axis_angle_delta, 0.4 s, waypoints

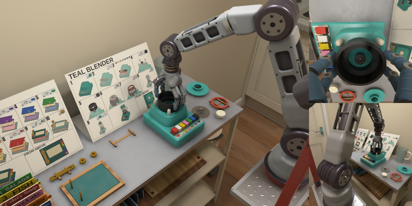R 811 145 135, 0 -1 -100, 100 0 0, 92, tips 19 -55 147, 18 53 147, -18 53 147, -18 -55 147. Base. Camera 139 881 924, 56 -54 -63, -68 -73 2

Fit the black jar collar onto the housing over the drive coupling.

position: 0.0 0.0 0.4; gripper: 10.5; thumb: 0.0 -0.7 0.0; index: 0.0 0.8 0.0; middle: 0.0 0.9 0.0; ring: 0.0 -0.8 0.0
base: 0.0 0.0 0.0
